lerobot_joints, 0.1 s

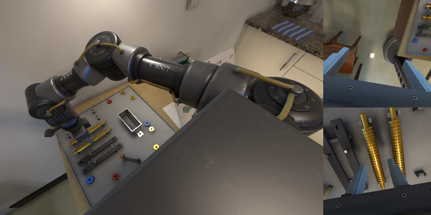R joints 86 -11 -113 69 -69 4 82, 512 44 69, 0 -1 -100, 100 -2 0, 43. L joints 150 51 -135 118 -80 33 136, 420 400 396, 0 0 -100, -17 -98 0, 110. Torso joints 809. Base. Head -42 56. Camera 103 -47 673, 42 -37 -83, -67 -74 0
{"right_j1.pos": 86.2, "right_j2.pos": -10.8, "right_j3.pos": -112.6, "right_j4.pos": 68.8, "right_j5.pos": -68.5, "right_j6.pos": 4.0, "right_j7.pos": 82.2, "right_grip.pos": 39, "left_j1.pos": 150.2, "left_j2.pos": 50.7, "left_j3.pos": -134.7, "left_j4.pos": 118.1, "left_j5.pos": -79.8, "left_j6.pos": 33.1, "left_j7.pos": 135.9, "left_grip.pos": 100, "t1.pos": 808.9, "forward.pos": 0.0, "left.pos": 0.0, "turn_left.pos": 0.0, "pan.pos": -42.0, "tilt.pos": 56.0}

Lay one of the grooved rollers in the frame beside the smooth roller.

{"right_j1.pos": 86.0, "right_j2.pos": -10.6, "right_j3.pos": -112.6, "right_j4.pos": 69.0, "right_j5.pos": -68.3, "right_j6.pos": 3.7, "right_j7.pos": 82.2, "right_grip.pos": 39, "left_j1.pos": 150.2, "left_j2.pos": 50.6, "left_j3.pos": -134.7, "left_j4.pos": 118.0, "left_j5.pos": -79.8, "left_j6.pos": 33.1, "left_j7.pos": 136.0, "left_grip.pos": 100, "t1.pos": 808.9, "forward.pos": 0.0, "left.pos": 0.0, "turn_left.pos": 0.0, "pan.pos": -42.0, "tilt.pos": 56.0}
